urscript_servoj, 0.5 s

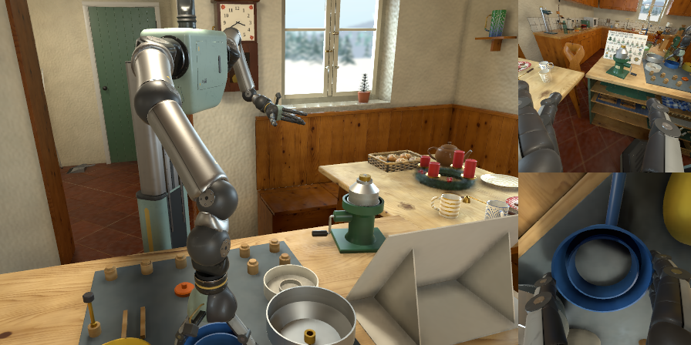R joints 69 57 -118 37 -50 26 -103, 462 -681 49, 0 0 -100, -100 -10 0, 126, tips 0 -81 142, 23 69 147, 0 75 146, -23 70 147. L joints 47 116 -122 119 40 43 150, 293 421 292, 75 -61 -27, -63 -78 1, 126, tips 0 74 145, 23 -103 129, 0 -73 147, -23 -102 129. Torso joints 923. Base. Camera 750 -1196 607, -33 89 -31, 94 34 -2
servoj([1.2126, 0.9963, -2.0578, 0.6481, -0.8714, 0.4564, -1.7930]) # right
rq_move(0) # right
set_thumb([0.000, -0.081, 0.142]) # right
set_index([0.023, 0.069, 0.147]) # right
set_middle([0.000, 0.075, 0.146]) # right
set_ring([-0.023, 0.070, 0.147]) # right
servoj([0.8269, 2.0289, -2.1291, 2.0814, 0.6903, 0.7468, 2.6129]) # left
rq_move(0) # left
set_thumb([0.000, 0.074, 0.145]) # left
set_index([0.023, -0.103, 0.129]) # left
set_middle([0.000, -0.073, 0.147]) # left
set_ring([-0.023, -0.102, 0.129]) # left
set_torso([0.923])
set_base([0.000, 0.000, 0.0000])

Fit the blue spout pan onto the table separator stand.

servoj([1.2853, 1.0541, -2.0501, 0.7424, -0.9273, 0.4017, -1.8051]) # right
rq_move(6) # right
set_thumb([0.000, -0.056, 0.151]) # right
set_index([0.023, 0.058, 0.150]) # right
set_middle([0.000, 0.061, 0.151]) # right
set_ring([-0.023, 0.057, 0.150]) # right
servoj([0.8271, 2.0294, -2.1304, 2.0810, 0.6915, 0.7482, 2.6130]) # left
set_index([0.023, -0.102, 0.130]) # left
set_ring([-0.023, -0.102, 0.130]) # left
set_base([0.000, 0.000, 0.0006])
